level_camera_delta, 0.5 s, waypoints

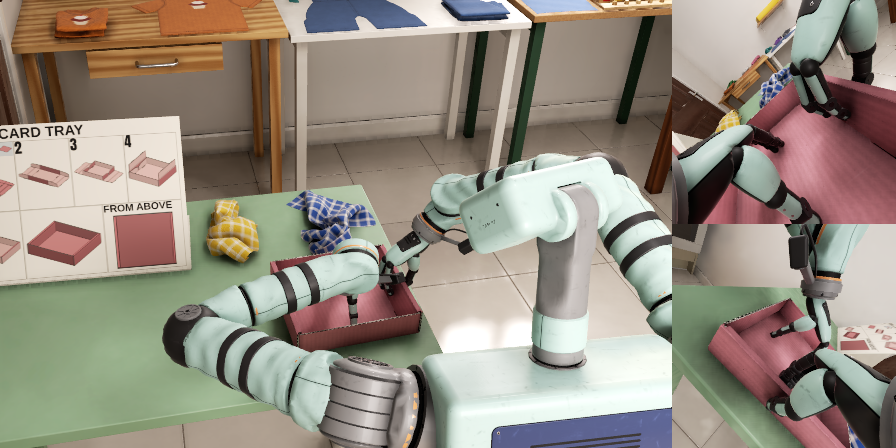R 145 942 1150, 0 100 1, -96 0 -27, 15, tips 13 28 105, 18 56 107, 4 56 105. L 43 958 1113, 6 100 5, 35 2 -94, 81, tips 13 11 103, 18 -88 105, 4 -90 105. Base. Camera 972, 2 57 82, 100 -3 0

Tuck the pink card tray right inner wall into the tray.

R498511501499500500486t500511497i499490497m500499500 L501511499495500497491t500500500i500499499m499510503 B500500500
